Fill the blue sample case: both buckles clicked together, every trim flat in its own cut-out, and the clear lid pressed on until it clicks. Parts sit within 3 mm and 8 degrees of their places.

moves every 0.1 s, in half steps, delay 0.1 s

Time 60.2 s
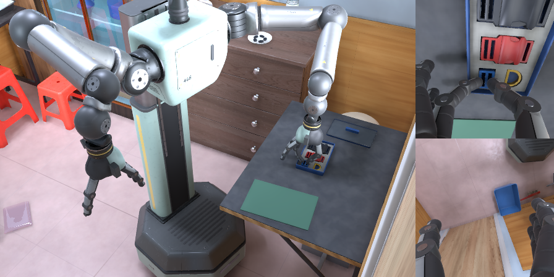C541 R432708438500600501570499571126t500425645i523574647m500574647r477574647e386626498 L577784540495599491590500457006t500513645i523422645m500489647r477422645e600683611

hold
hold
hold
hold
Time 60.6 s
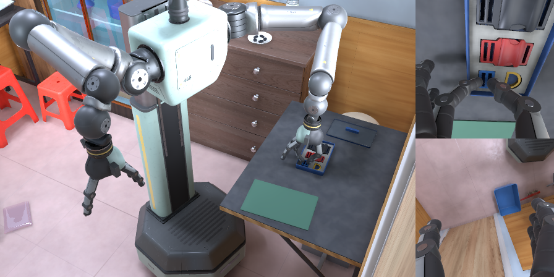C541 R432708438500600501570499571126t500425645i523574647m500574647r477574647e386626498 L577784541495599491590500457006t500513645i523422645m500489647r477422645e600683611

Lt500488495i500498499m500518491r500498499
L499500503t500494497i500488494m500509495r500489494
Lt500501499i500486492m500500498r500484491
Lt500503499i500483489m500496499r500481488
Lt500504500i500487491r500483488
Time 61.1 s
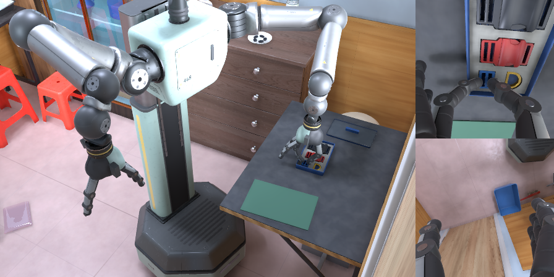C541 R432708438500600501570499571126t500425645i523574647m500574647r477574647e386626498 L577785541495599491590500457007t500513645i523409638m500489646r477409638e600683611

Li500488491
L499490503t500503500m500496500
L500476504t500505500m500493500
L513468513500490500500m500495500
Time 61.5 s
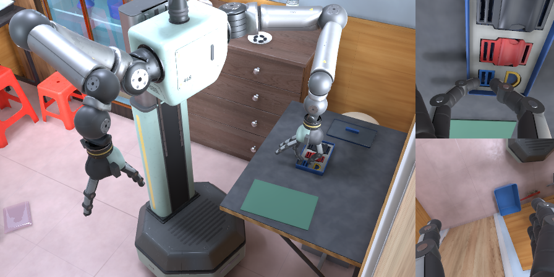C541 R432708438500600501570499571126t500425645i523574647m500574647r477574647e386626498 L577782541495599491590500457015t500517645i523398630m500484646r477398629e600682612

L533472529502472499500
L556484547503452498500
L581494564504434500500
L596500576504420500500e500504571
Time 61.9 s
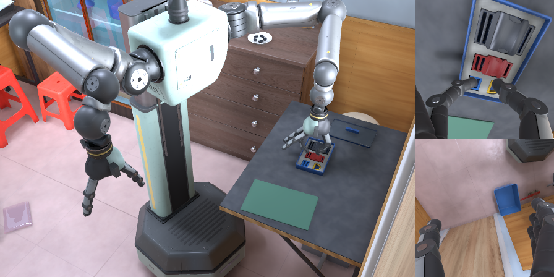C541 R432708438500600501570499571126t500425645i523574647m500574647r477574647e386626498 L589779550499600492599500490022t500520645i523398629m500481646r477398629e601682623

L598502580504418500500e497502566
L600502579506418501500e495504555
L600502579506416501500e495508551
L597502578506418501500e494508542
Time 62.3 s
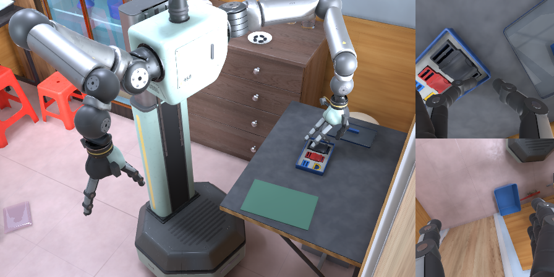C541 R432708438500600501570499571126t500425645i523574647m500574647r477574647e386625498 L611779567502600496586501551022t500520645i523398629m500481646r477398629e600682637

L593502576505422504500e495504529
L579500564504434502500
L554500544503454501500
L529502527503474501500
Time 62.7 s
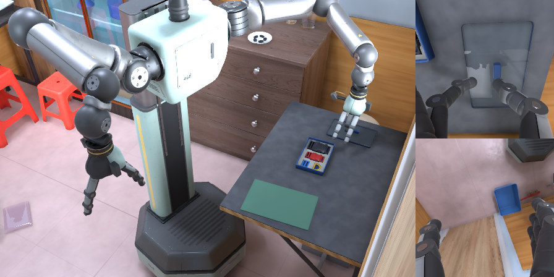C541 R432708439500600501570500571126t500425645i523574647m500574647r477574647e386625498 L628780581500600500552500585022t500520645i523398629m500481646r477398629e599683643

hold
hold
hold
hold
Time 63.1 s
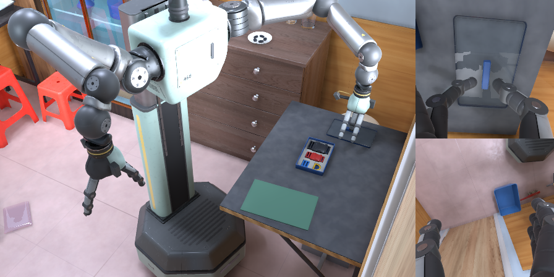C541 R432708439500600501570500571126t500425645i523574647m500574647r477574647e386625498 L630780582500600500548500588022t500520645i523398629m500481646r477398629e599684643

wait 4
L498506501
L498514504
L498520504
L499522503t500499500m500501500
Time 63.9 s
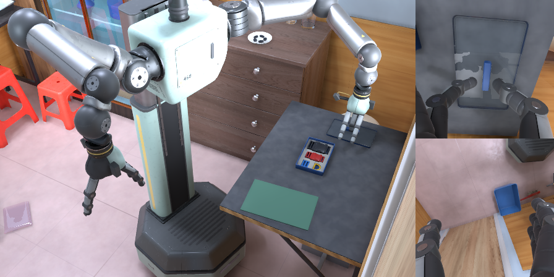C541 R432708438500600501570500571126t500425645i523574647m500574647r477574647e386625498 L629782582500600500548500587022t500520645i523398629m500481646r477398629e599685643

L499514503t500495500m500504500
L498504501
L498500501m500504500
Lt500495500m500504500
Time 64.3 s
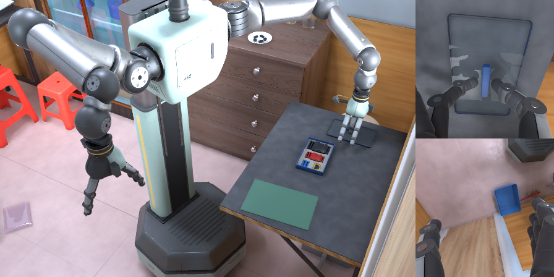C541 R432708439500600501570500571126t500425645i523574647m500574647r477574647e386625498 L630785582500600500548500588015t500517645i523398629m500484646r477398629e599686642

Lt500495500m500504500
Lm500504500
Lt500499500m500500501
L498496501t500496498i500501500m500507497r500501501
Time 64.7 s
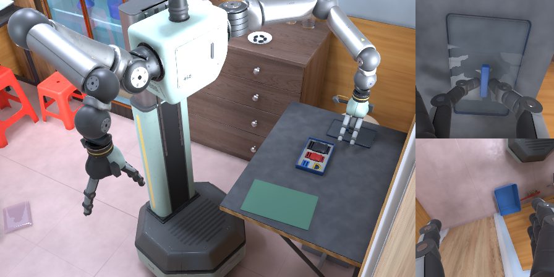C541 R432708439500600501570500571126t500425645i523574647m500574647r477574647e386625498 L630785582500600500548500588010t500514645i523398629m500486647r477398629e599686642

L498488501t500492496i500504503m500514493r500505504
L498478501t500488494i500506505m500520490r500506505
L496462500500502500500i500506505m500518492r500506505
L491454496499508498500i500506505r500506505e497476499
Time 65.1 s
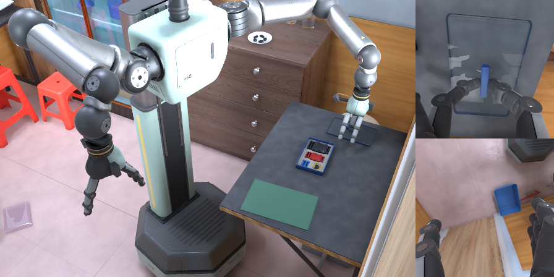C541 R432708439500600501570500571126t500425645i523574647m500574647r477574647e386625498 L629781582500600500549500587007t500512644i523403633m500488646r477403633e599684643

L471466481500528500500i500506505m500518492r500507505e501470490
L449484461500552500500i500507505r500507505e504480476
L427496442500576500500i500507504r500507504e506486458
L408504430500594500500i500505503r500507504e508490445
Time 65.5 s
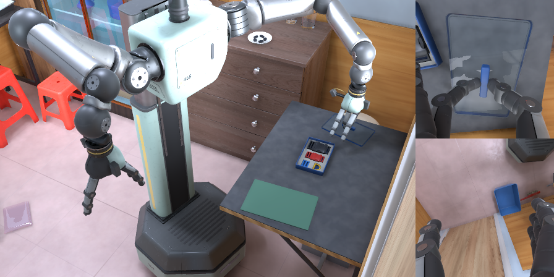C541 R432708439500600501570500571126t500425645i523574647m500574647r477574647e386625498 L619776574500600500577500563007t500512644i523410639m500488646r477410639e599679639

L402504425500600500500i500505503r500507504e508492438
L401504426501602502500i500507504r500507504e507492425
L405504430501598502500i500506503r500507504e502488418
L413504434498590501500e498488423
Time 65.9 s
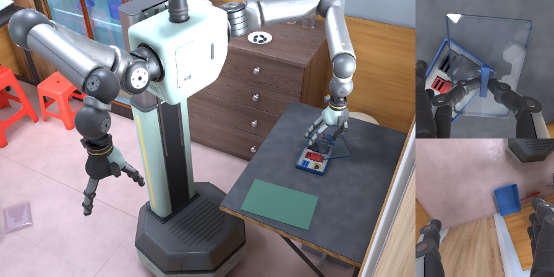C541 R432708438500600501570500571126t500425645i523574647m500574647r477574647e386625498 L598778558500600501600500493007t500512644i523417643m500488646r477418643e600677624

L436502451498568501500i500503501r500504502
L460500471500544500500i500503501
L480500487498520501500
L494500499498506501500
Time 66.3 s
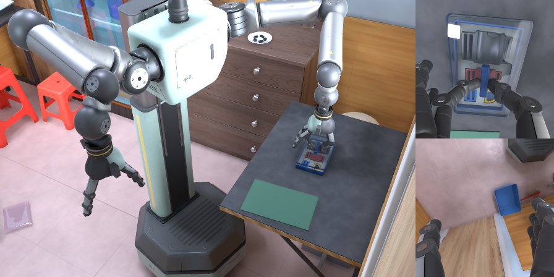C541 R432708438500600501570499571126t500425645i523574647m500574647r477574647e386625498 L588778549500600500591500458007t500512644i523421644m500488646r477422645e600676615

hold
hold
hold
hold
hold
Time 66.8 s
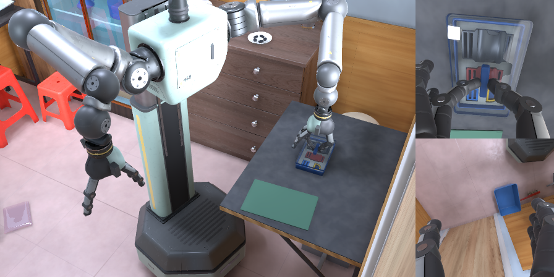C541 R432708438500600501570499571126t500425645i523574647m500574647r477574647e386625498 L588778550500600500590500457007t500512644i523421645m500488646r477422645e600676615

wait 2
L499502503
L499506503
L499508503
L499508503
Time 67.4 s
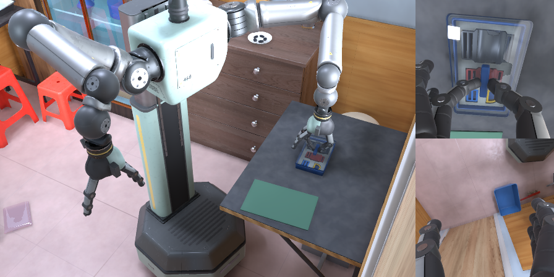C541 R432708438500600501570499571126t500425645i523574647m500574647r477574647e386625498 L588780550500600500590500457007t500512644i523421645m500488646r477422645e600677615

L499506503
L499506503
L499508503
L499512503
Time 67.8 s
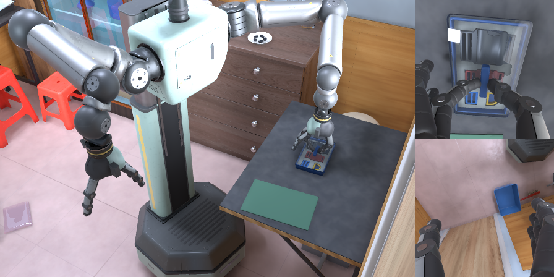C541 R432708438500600501570499571126t500425645i523574647m500574647r477574647e386625498 L588781550500600500590500457007t500512644i523421645m500488646r477422645e600678615

L499514503
L498520504
L499522503
L499522503
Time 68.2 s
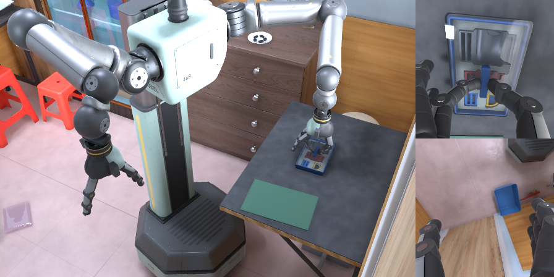C541 R432708439500600501570499571126t500425645i523574647m500574647r477574647e386625498 L588782550501600499590499457006t500512643i523421645m500488645r477422645e600678614

hold
L498522504
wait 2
L498514504t500495498m500509497
L498506504t500499500m500501500
L498500504t500501500m500499500
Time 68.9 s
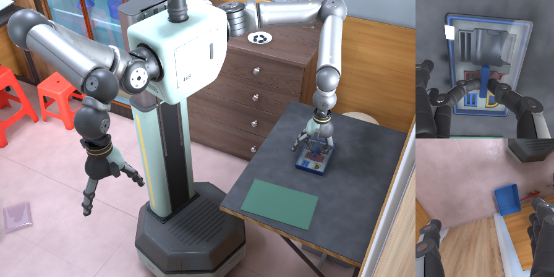C541 R432708438500600501570499571126t500425645i523574647m500574647r477574647e386625498 L588782550501600500590499457007t500512643i523421645m500488645r477422645e600678614

L498496504
L498496504t500501500m500499500
L499494503t500499500m500501500
L499490503t500503500m500497500
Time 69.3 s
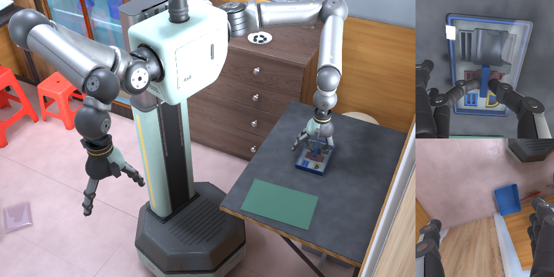C541 R432708438500600501570500571126t500425645i523574647m500574647r477574647e386625498 L588782550500600500590500457011t500514644i523421645m500486645r477422645e600678615

L499482503t500509500i500491495m500492500r500491495
L499468503t500516501i500486492m500486501r500486492
L498458504t500516501i500486492m500486501r500484490
L487454506t500515501i500488492m500486501r500485490
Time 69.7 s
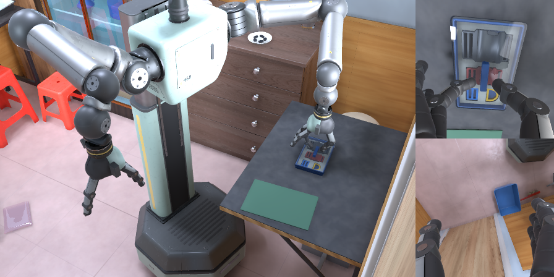C541 R432708438500600501570500571126t500425645i523574647m500574647r477574647e386625498 L588776550500600500590500457033t500525644i523410639m500475646r477410639e600675616

L471452511t500512501i500490493m500490501r500489492e495468508
L446452520i500492494m500493500r500492494e490450504
L424450530i500494495r500495496e489454502
L410448534i500496497e488456500
